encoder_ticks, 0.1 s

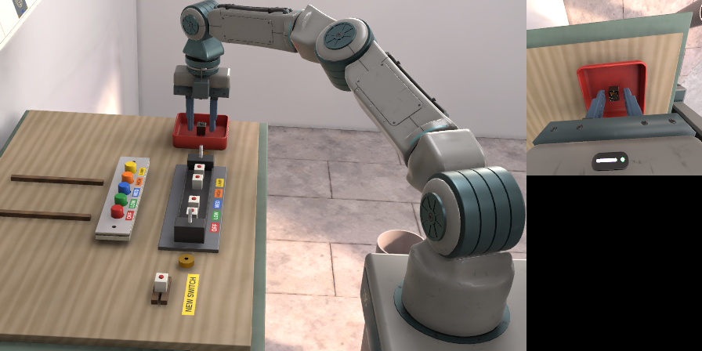R joints 73 74 56 43 -54 80 -127, 455 -585 916, 0 0 -100, -100 2 0, 34. Torso joints 545. Base. Camera 378 915 1661, -3 -87 -50, -100 1 5
2878,2895,2688,2535,1430,2963,606,34,545,0,0,2048

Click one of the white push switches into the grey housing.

2876,2892,2688,2531,1433,2968,604,34,545,0,0,2048
